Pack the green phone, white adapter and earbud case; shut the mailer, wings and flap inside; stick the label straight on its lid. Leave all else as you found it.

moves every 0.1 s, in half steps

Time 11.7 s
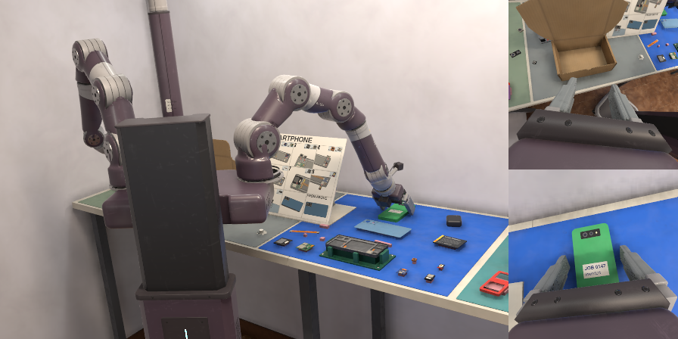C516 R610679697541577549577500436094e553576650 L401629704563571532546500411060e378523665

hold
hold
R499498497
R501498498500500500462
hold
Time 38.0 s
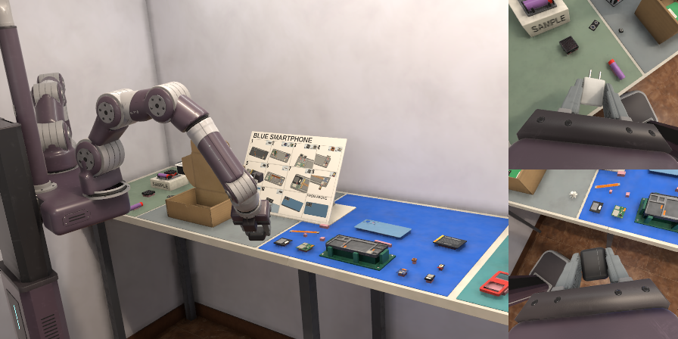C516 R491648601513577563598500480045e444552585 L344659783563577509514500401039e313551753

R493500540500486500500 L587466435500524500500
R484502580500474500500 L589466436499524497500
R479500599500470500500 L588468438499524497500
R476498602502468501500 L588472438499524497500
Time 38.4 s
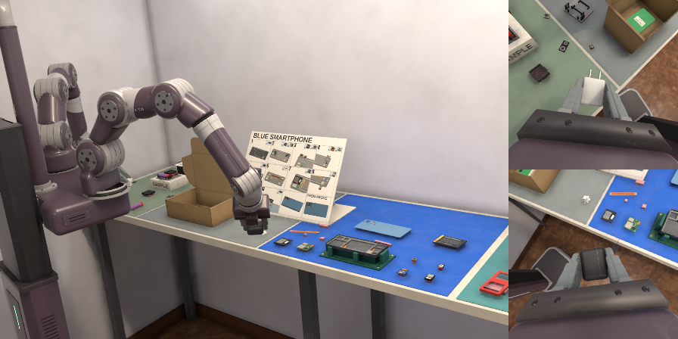C516 R489648615503577564600500496045e447550594 L364653769564577499497500400039e327543748

R478498601502468501500 L588476438499524497500
R477500598502468501500 L588480438498522499500
R478498596503468499500 L590484440500522500500
R477498598503468499500 L591488441501524498500
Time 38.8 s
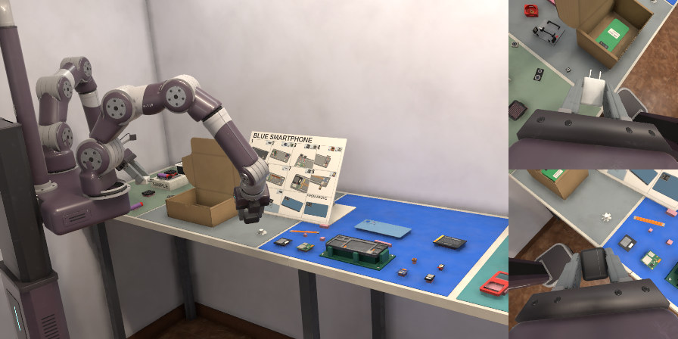C516 R485648637487577563598500520045e450550607 L384649756562577488481500402039e342538742

R477500598500468500500 L591494441499524497500
R480500597500468500500 L593500444499524497500
R480498597502470501500 L593504444499524497500
R480498597502470501500 L593506444499524497500
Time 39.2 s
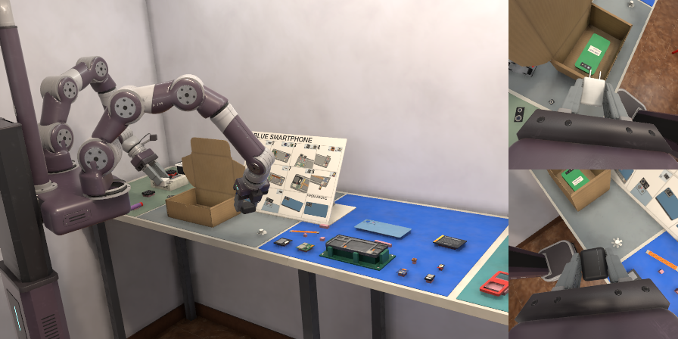C516 R481649659472577557590501543045e452552622 L405649744559577476463500407039e358540737

R480498595503468499500 L592508445501524498500
R480498597503468499500 L592510445501524498500
R480500597502470501500 L594510446501522498500
R480500597502470501500 L593510448501520498500
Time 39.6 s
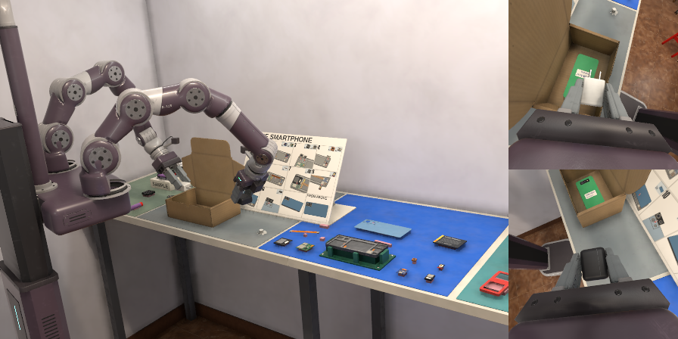C516 R477649680459577549577501563045e453557637 L426652732554577466448500415039e372545732

R480500597503468499500 L593512448499520497500
R480498591503470499500 L586512450499520497500
R487498557500482500500 L551506468501512498500
L517500489
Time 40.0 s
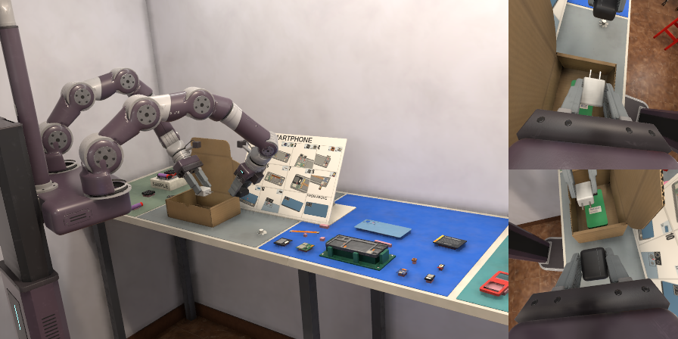C516 R473649698450577540563501578045e453564649 L443654723550577460437500422039e383551726

R497496501503500499500
hold
hold
L508524507
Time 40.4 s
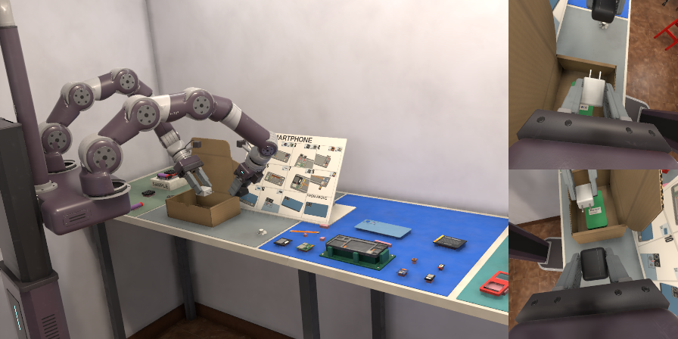C516 R473649699450577541563500578045e453564649 L443654723550577460437501422039e384551726

L514550514
R498498499 L515558517
L512556513
L505550508500498500500
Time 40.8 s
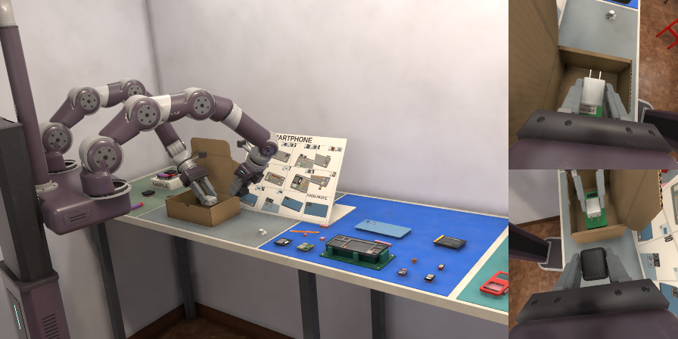C516 R474649699450577541563500578045e453564649 L447666726550577459437500423039e388562730

L502544505
L501532503
L497522501
hold
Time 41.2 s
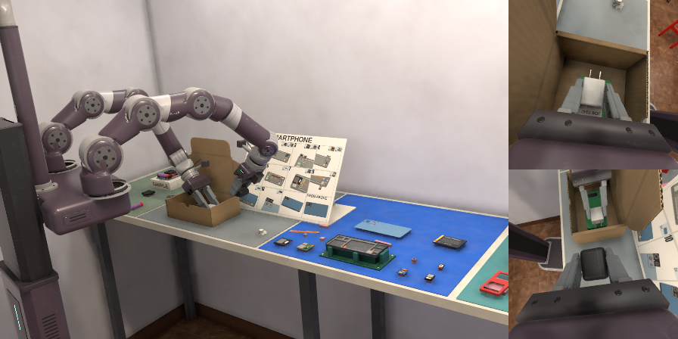C516 R473649699450577541563500578045e453564649 L447674727550577459437500422039e389569731

L498500499501500498514
L499498497500500500513
hold
hold
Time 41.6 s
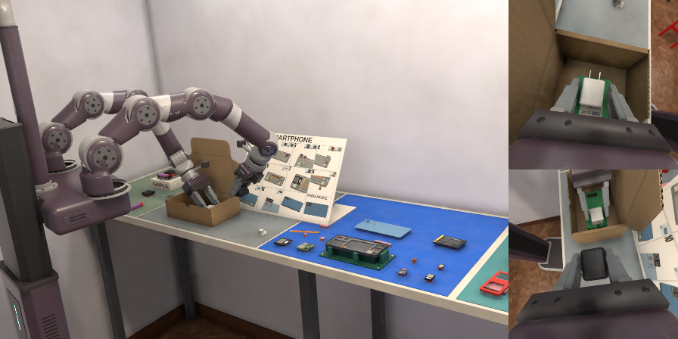C516 R473649699450577541563500578045e453564649 L447674727550577459437500422052e389570731

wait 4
L496496499
hold
hold
hold
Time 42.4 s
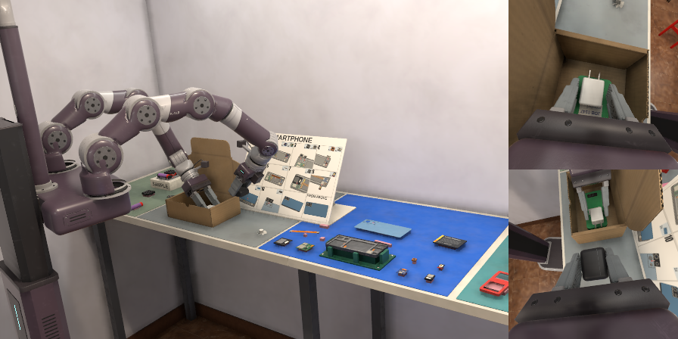C516 R473649699450577541563500578045e453564649 L447674727550577459437500422052e389569731

L495460496
L492422493
L482402491
R490498503 L471404497500498500500
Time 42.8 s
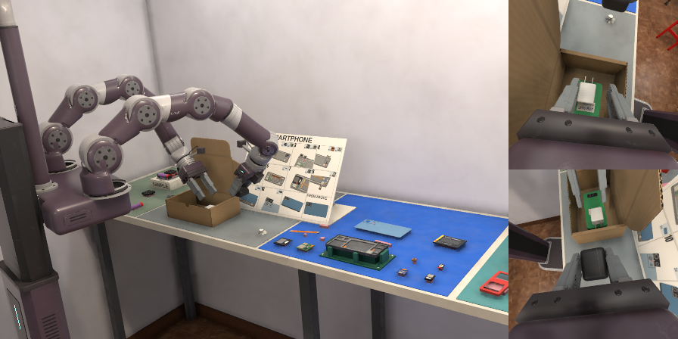C516 R473649699450577541563500578045e453564649 L445658726550577460438500422052e386557729

R467502526e499504504 L455428528500480496500e457430507
R440504550 L438458560498462493496
R425504561 L429478580498456493500
R423504560 L425490584498456493494
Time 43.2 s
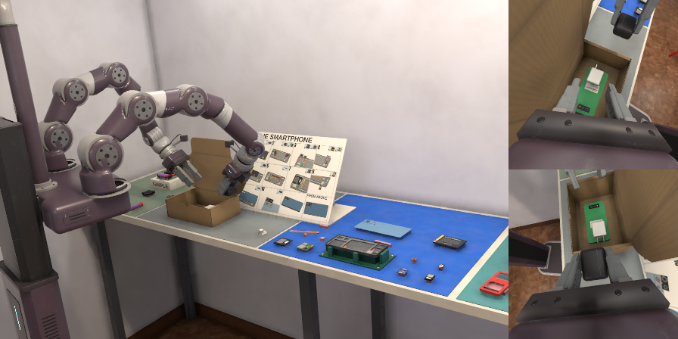C516 R461651709450577540563500578045e447562655 L432650739563574475461502408045e374545731

R424504558 L426492585498454493500
R426506559 L428492586498450493496
R426506559500502500500 L430488587499446491500
R426504559 L433486590499444491495
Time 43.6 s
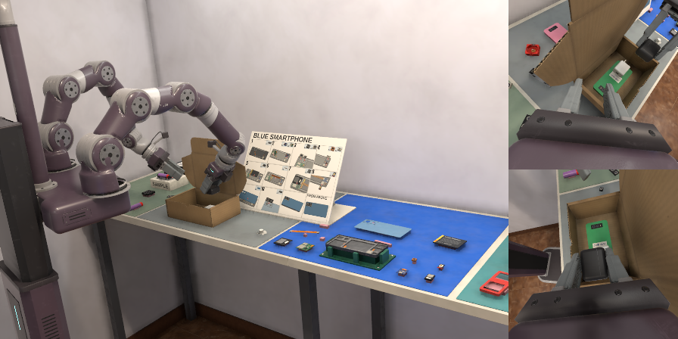C516 R445652723450577540563500577045e439560663 L416648757573569500498501400036e361543737

R424504558 L444480594500452494500
R426506559 L458474597500462496494
R428506560 L487464600500462494500
R433504556 L511458594500460494500
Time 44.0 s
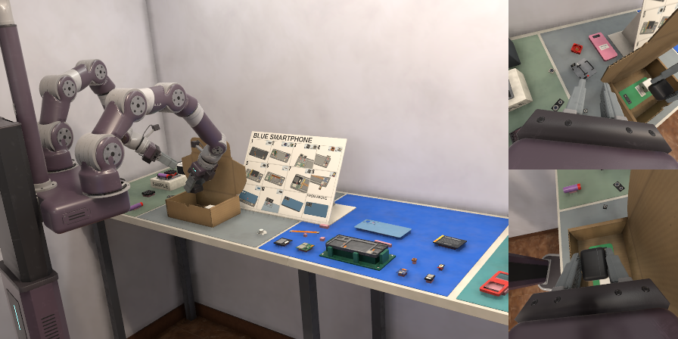C516 R429654736450577540563500577045e430561672 L410642779573565521528500404030e354542740

R459500534 L514468557501474496500
L506484517
R499498497 L502492501502496501500
R500498496 L499496497
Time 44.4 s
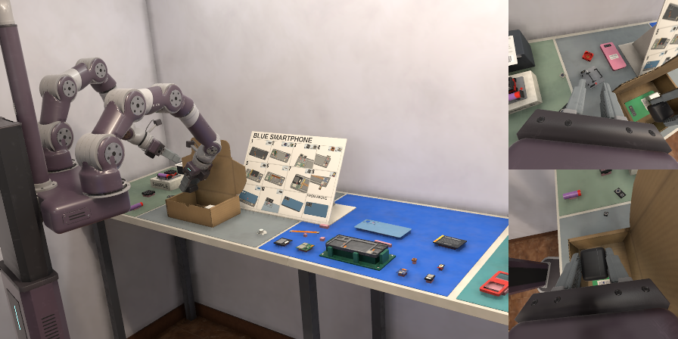C516 R425654739450577541564500577045e427562674 L412639784571565527536500407030e354540739

hold
hold
hold
L501498498
R500498494 L501498496
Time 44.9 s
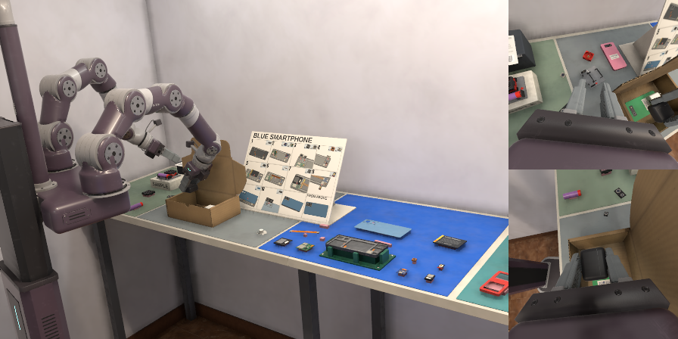C516 R425654739450577541564500577045e427562674 L411639784571565528536500407030e354540739

L501498496
hold
hold
R503524503
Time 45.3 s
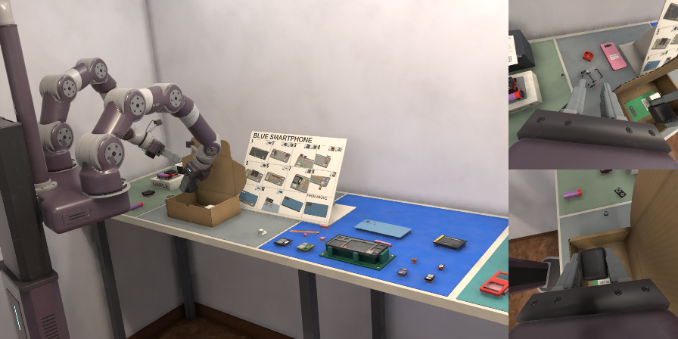C516 R425655739450577541564500577045e427562674 L412639784571565528536500407030e355541739

R508550507
R510560508
R509558505
R506552502
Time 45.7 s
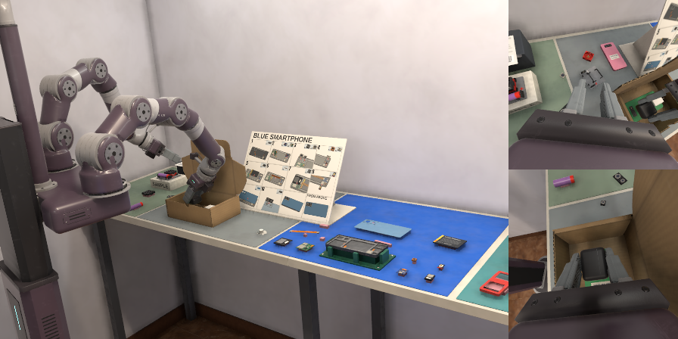C516 R427668741450577540563500578045e429573677 L412639784571565528536500407030e355541739

R504546501
R503534499
R501520498
R499508497
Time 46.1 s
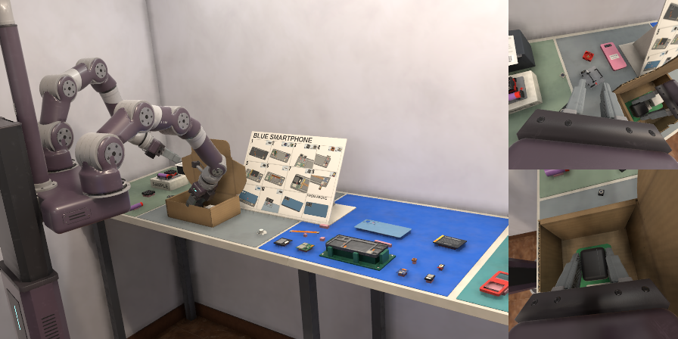C516 R428675741450577541564500577045e430580678 L412639784571565528536500407030e355541739

R499500497500500500515
R499500497500500500514
R499500497
hold
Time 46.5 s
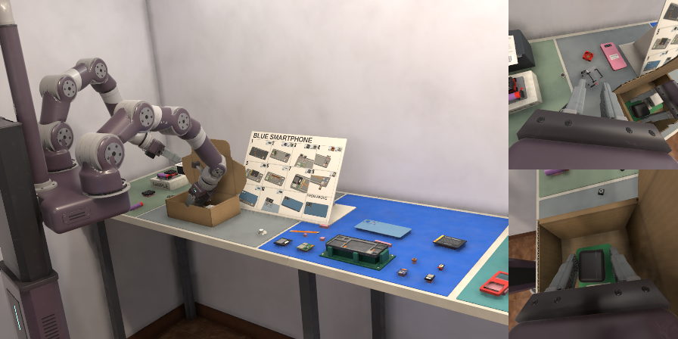C516 R427675741450577541564500577059e430581678 L412639784571565528536500407030e355541739

hold
hold
R496462494
R495424490
R496404483
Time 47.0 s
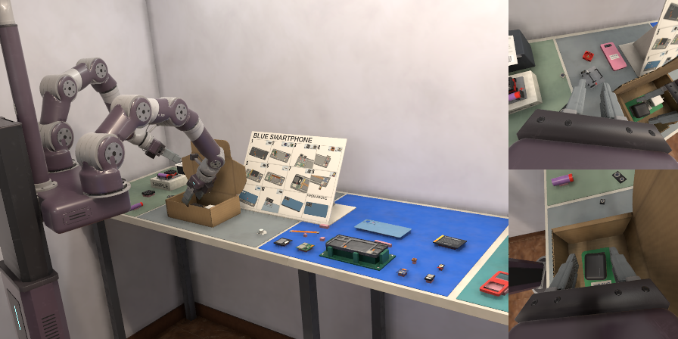C516 R427665740451577541564500577059e429573677 L412639784571565527536500407030e355541739

R501404475500502500500
R529420464501518503500
R562444455505536504495
R583464451507544503500
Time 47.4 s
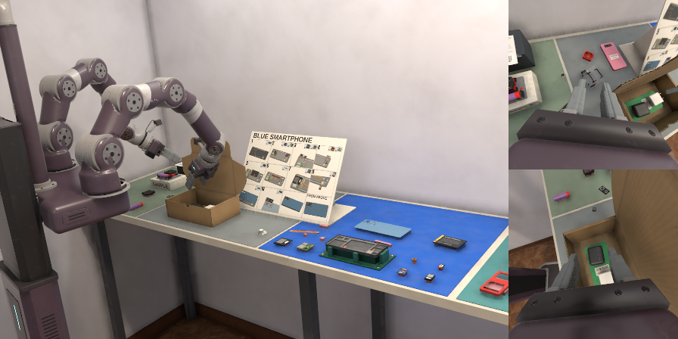C516 R436650733459575552577498564054e430557668 L412639784571565527536500407030e355541739

R590474449507546503495
R593476448507546503500
R595478449507548503495
R597480454507552503500
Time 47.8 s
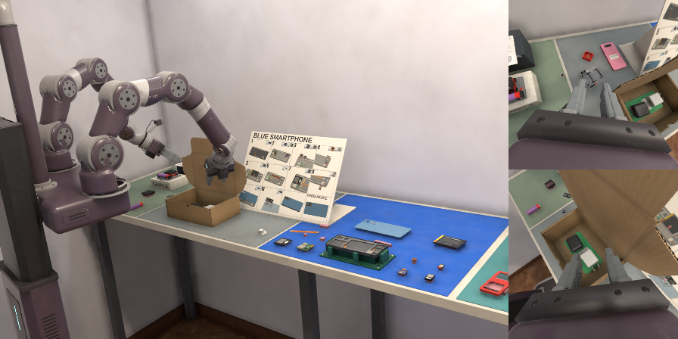C516 R457645722478570568595498532044e435551656 L412639784571565527536500407030e355541739

R598480458507554503494
R603480467506548502500
R607480479506540502492
R610484499506540502500
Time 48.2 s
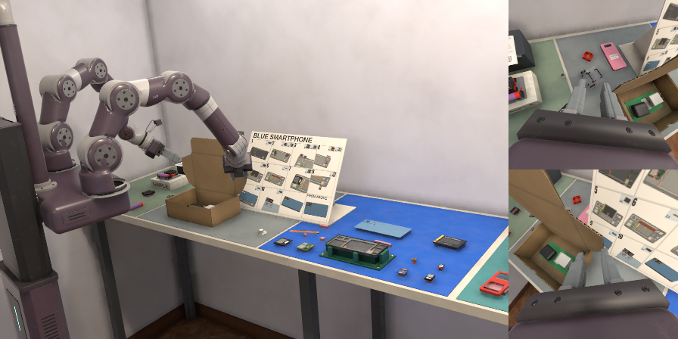C516 R479641716501566575600500499030e439551648 L412639784571565528536500407030e355541739

R603486512506542500500
R565490510504528500500
R521494502
hold
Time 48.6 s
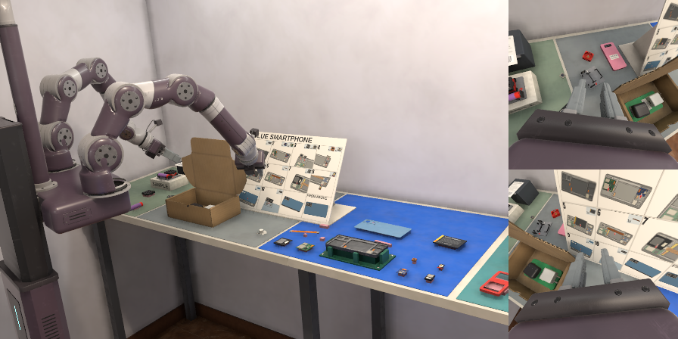C516 R491640718512564576599501483030e442553648 L412639784571565528536500407030e355541739

hold
hold
hold
R492500514 L514498491
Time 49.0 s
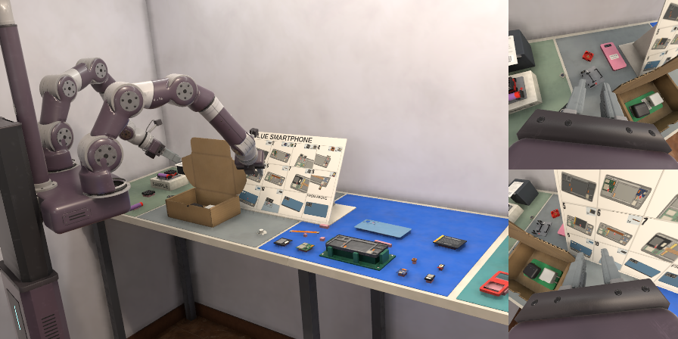C516 R491640718513564576599500483030e442553648 L412639783571565528536500407030e355541739

R483498528 L527496480500502500500
R475498525 L518496470
R472498513500498500500 L500498466
R467498496 L492498460
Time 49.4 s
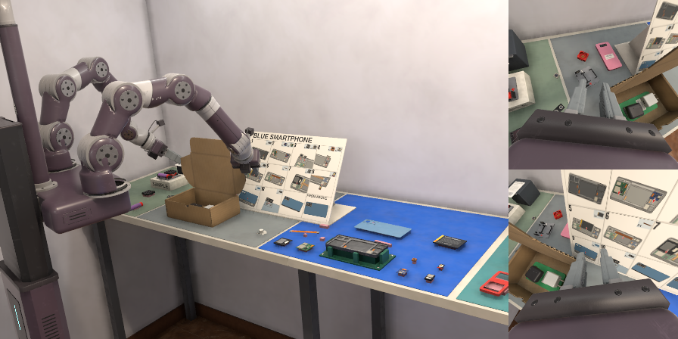C516 R486640722513565575599500483027e439553651 L415639778571565528536500407027e357540736

R460498487 L491498456
R456498487 L500498455499504497500
R459500490502498501500 L508498462499510497500
R467500496502490501500 L512500475500522500500
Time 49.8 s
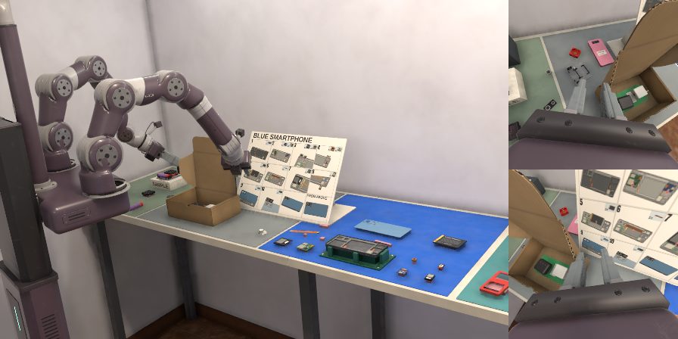C516 R478639719512564576599499485030e435550649 L415638770573564524531500405029e356538732

R475500503499478502505 L511500487500532500509
R486498509499470502500 L511498494499538497500
R491498512500466500507 L513498494499540497508
R492498510502464501500 L513498494500540500500
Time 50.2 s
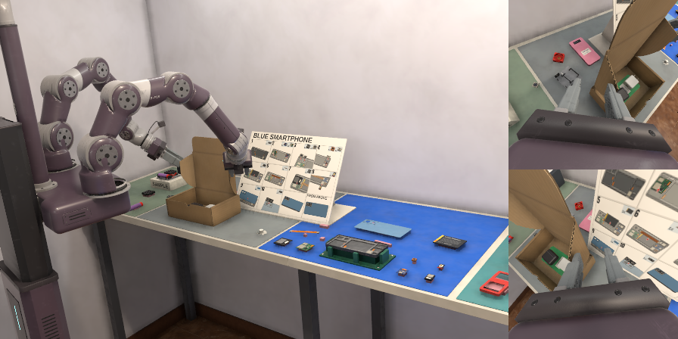C516 R476640721495565576600500507040e439551650 L417639769577564503503500400045e356540738

R490498509502462501507 L512498492500538500505
R492498510502462501500 L514498491500538500500
R491496512502464501500 L519498490498538499500
R488496515500464500500 L519498490498538499500
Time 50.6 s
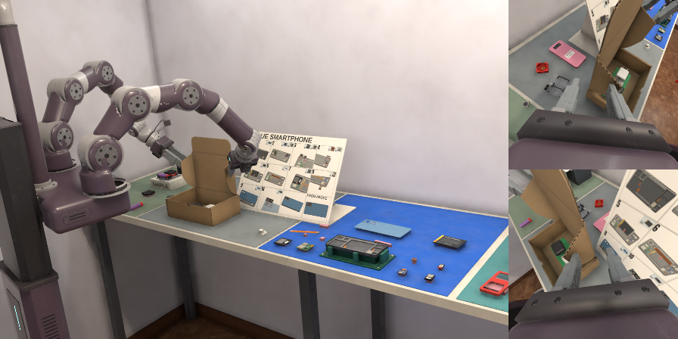C516 R474640724474564572594500535047e445557653 L421639768574565480475500403050e358544744

R487498516500464500504 L518498488501538498500
R487498516502464501500 L514498486501538498500
R486498514502464501500 L512498485500538500505
R485496511502464501500 L508498484498538499500
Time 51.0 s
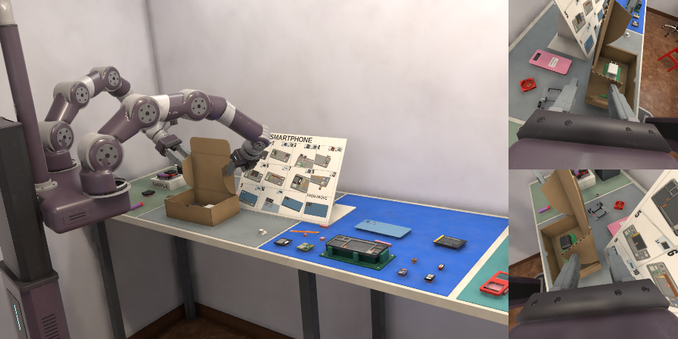C516 R472640728455565561580500560051e448566657 L424639765565565460448500415055e362549748

R484498507502464501506 L509498482498536499503
R483498506502466501500 L519498477501522498500
R480498507501470503500 L530496471501508498494
R473498513502482501500 L536496469
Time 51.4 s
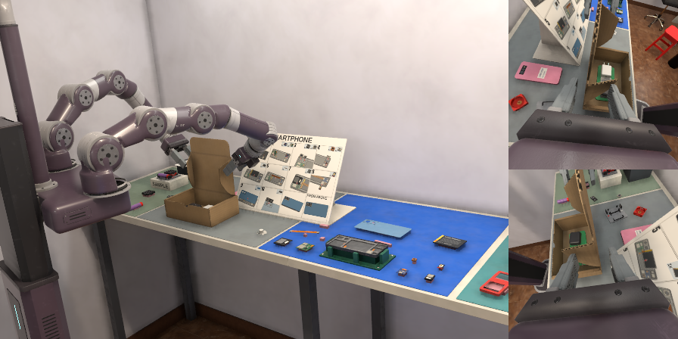C516 R468640730441565548564500577057e451578662 L429639760559564451436500423052e367553748

R467498519502494501494 L536498473500498500483
R464498527 L524498488
R467498530500502500482 L510498502500498500484
R482498523 L505498504
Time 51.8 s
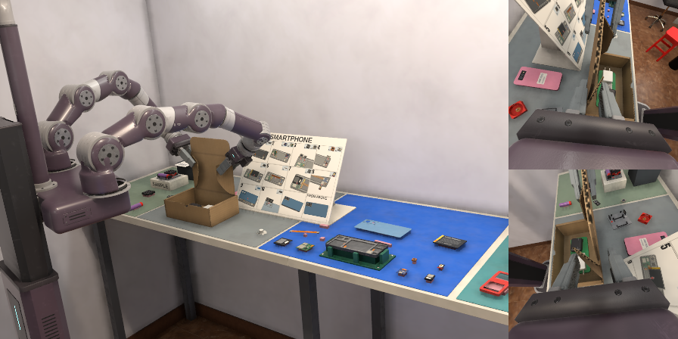C516 R462640736440565548563500578040e448577666 L434638759559565451436500423024e370554746

R498498512500502500471 L505500504501500498490
R505498504 L504498501501500498490
R506500502 L500498500500500500493
L499498497500500500493
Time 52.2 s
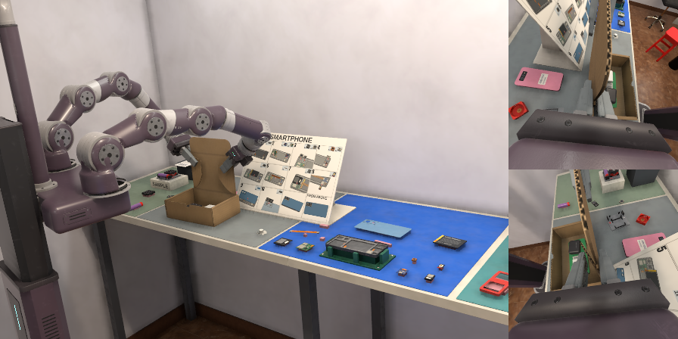C516 R463640737440564548563501578024e448580667 L435639759559564451436500423010e370555747

L499498497500498500495
L499498497500498500495
R498496499500500500490 L499498497500500500495
R498496499500500500490
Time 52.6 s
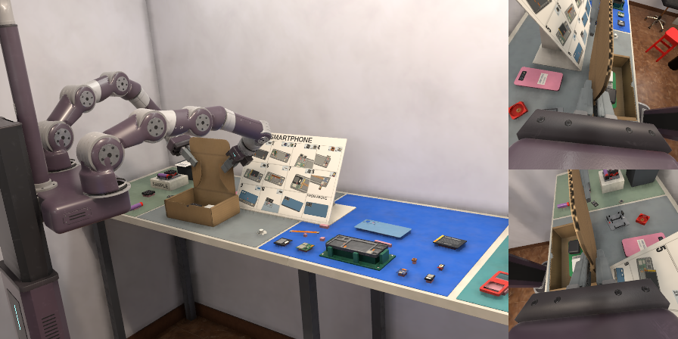C516 R463640737440564548563501578015e448580667 L435639759559564451436499423009e370554747

R497498497501500498492
R497498497503500499493
R498498499502502501494
R498498499500502500495
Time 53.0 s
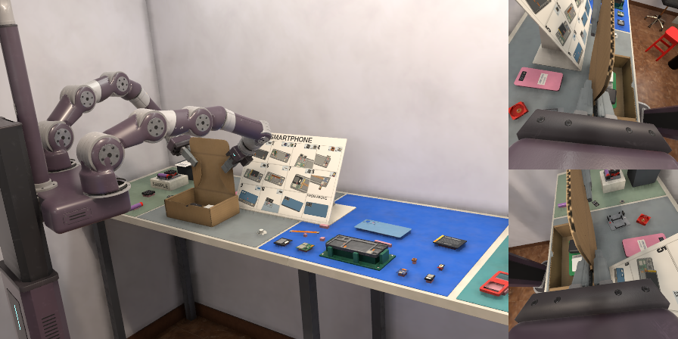C516 R463640737440564547562500578010e448580667 L435639759558565451436499423009e370555747

R498498499500502500495
hold
hold
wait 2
R500498500500506500515 L499498497501498498515
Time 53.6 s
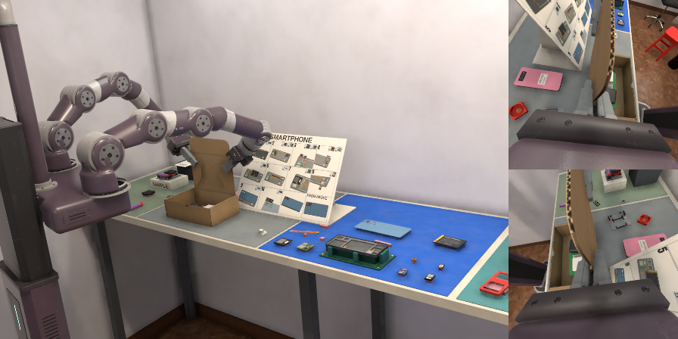C516 R463640737440565547562500579009e448581667 L435639759558564451436499423009e370555747

R500498500500506500505 L499498497501498498505
hold
L498498499500498500496
R499496497502500501497
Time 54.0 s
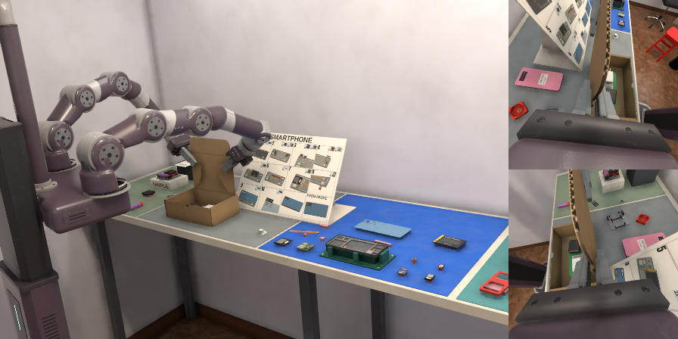C516 R463640737441564548563501577015e448580667 L435639759559564451436500423013e370554747

hold
R502496488 L489498500
R510498469 L471496504
R527496453501502498537 L454496514500500500536
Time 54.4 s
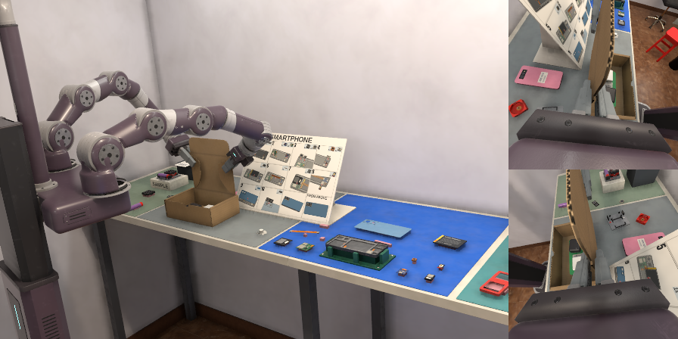C516 R464640735440564548563500578013e448579665 L432639760559564451437500423013e369553747

R546496443 L441498531
R547480445499510508529 L451514539498502499526
R530454462498526521500 L477540538494504500500
R514428475499540530500 L502562535489504502486
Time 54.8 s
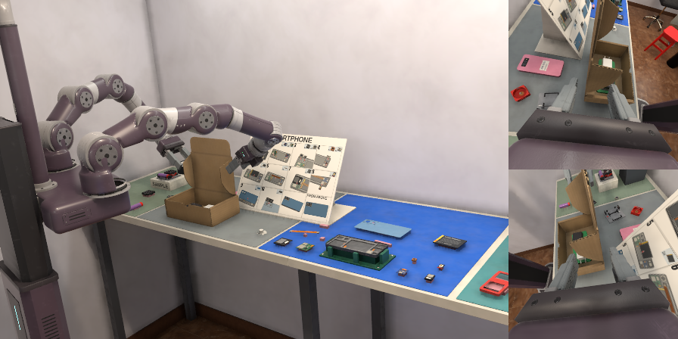C516 R473635724441560554570505571059e453575658 L423643768559563449436498424057e364559753

R501416481499548536500 L520574527487504501500
R495410485498552538500 L534578513487504501463
R494408487498554540500 L542574501489504500500
R492414493499554540500 L544558487494502500482
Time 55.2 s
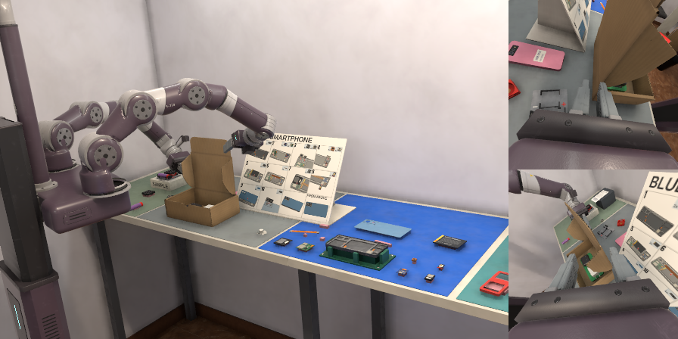C516 R473616722452545575588527539059e449555649 L429659772555558440433489427018e369585758

R489424500499554540500 L543538472
R485432511498554540496 L544524463
R481444521498552538500 L543518461
R477454532500552539500 L533514470
